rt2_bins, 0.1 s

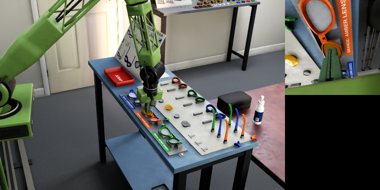R 703 -13 867, -3 19 -98, -99 -17 0, 0. Base. Camera 342 -1297 1705, 22 85 -49, 97 -25 1

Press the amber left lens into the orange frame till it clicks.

0 130 129 134 126 127 128 255 128 128 128
